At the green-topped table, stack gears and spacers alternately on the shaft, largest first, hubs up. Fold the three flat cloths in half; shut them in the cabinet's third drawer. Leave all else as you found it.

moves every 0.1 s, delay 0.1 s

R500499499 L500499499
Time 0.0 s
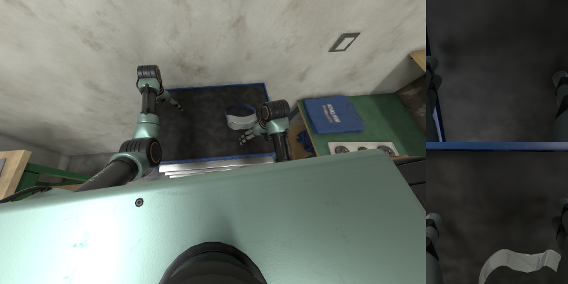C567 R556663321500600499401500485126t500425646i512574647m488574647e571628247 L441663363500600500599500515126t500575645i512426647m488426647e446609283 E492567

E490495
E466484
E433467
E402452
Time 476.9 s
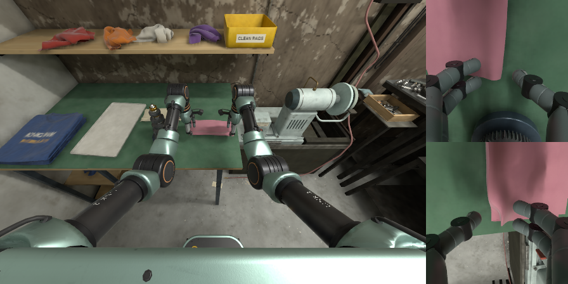C552 R526641380490599508503492600036t500473645i512526647m488526646e543599298 L473641381509599508498508400035t500527646i512473647m488474647e459599299 E500552

R500499499 L500499498
hold
hold
R500499499500500499500
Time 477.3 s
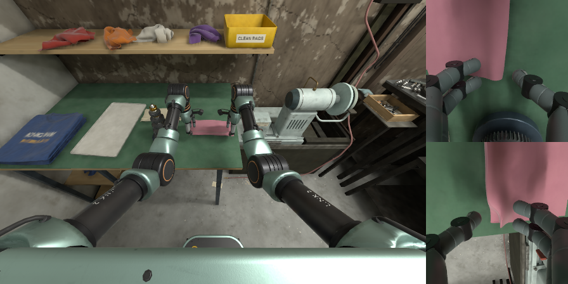C552 R526641381491599508503492600036t500473645i512526647m488526646e543599298 L473641382509599508498508400035t500527646i512473647m488474647e459599299 E500552

hold
hold
hold
L501499498
hold
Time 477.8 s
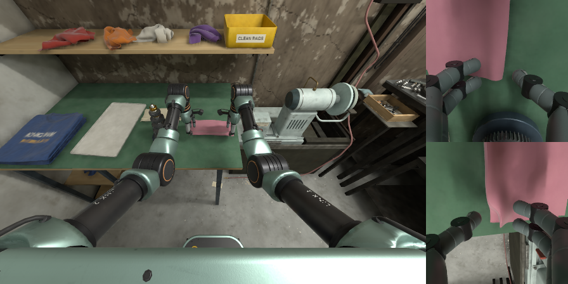C552 R526641381491599508503492600036t500473645i512526647m488526646e542598298 L473641382509599508498508400035t500527646i512473647m488474647e459599299 E500552

L500499499
hold
R500500498t500504500i500495500m500496500 L500500499t500495500i500506500m500506500
R500502499 L500501499499500501500
R500504500499500499500t500504500i500495500m500496500 L500503499498500502500t500495500i500506500m500506500
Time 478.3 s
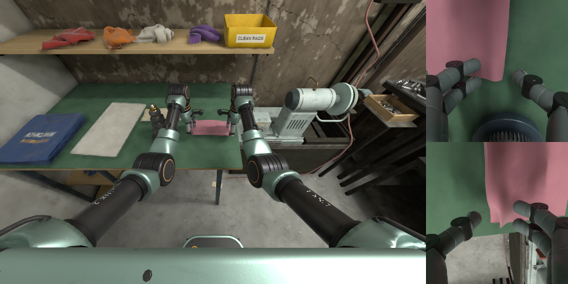C552 R526641380491599508503492600035t500474645i512526647m488525646e542599298 L474642382509599508498508400034t500526646i512474647m488475647e459599299 E500552

R501505500498500498500i500498499m500499500 L500505499498500502500t500497499i500503499m500503499
R501506500498500497500t500508498i500493498m500494499 L500507499498500502500t500490497i500508498m500507498
R500507500498500497500t500502500i500498500m500499500 L500507499498500503500t500497499i500503499m500503499
R499507500498500498500t500508498i500493499m500494499 L500507499498500503500t500493498i500507498m500506498
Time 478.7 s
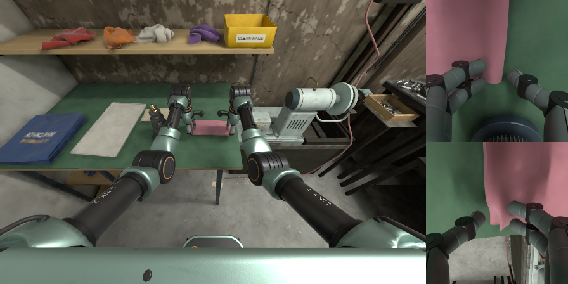C552 R526644381494600505502495600025t500479645i512520646m488521646e542597299 L473644382506600504498505400021t500519645i512481646m488482646e459596300 E500552

R500507500498500498500t500497501i500502501m500501501 L500507499499500502500t500504502i500498501m500498501
R500506500499500498500i500503501 L500506499499500502500
R500504499499500498500i500504501 L500504498499500502500
R500502499 L500502498499500501500
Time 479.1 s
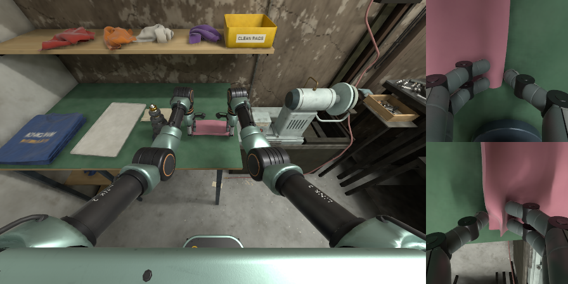C552 R526648381498600502502498600021t500481645i512518646m488519646e542594301 L473648382502600502498502400017t500518645i512483646m488483646e460594302 E500552

hold
Lm500499500
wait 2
Rm500502500
hold
Rt500504500i500495500m500496500 L500499499t500494500i500505500m500504501
R500499499 L500499500
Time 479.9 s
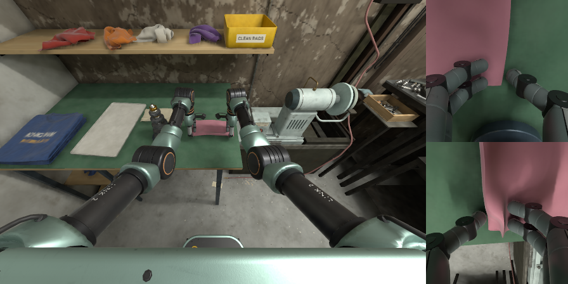C552 R526649382499600502502498600024t500479645i512520647m488520646e542592302 L473649382501600501498501400021t500520646i512482647m488482646e460593302 E500552

R500499500t500504501i500495500 L500499501t500494500i500505500m500505500
Rt500504500i500495500m500495500 L500500501t500494500i500505500m500506500
R500499500t500505500i500495500 L500500501t500494500i500505500m500506500
Rt500506500i500495500m500495500 L500499501t500494500i500505500m500505500
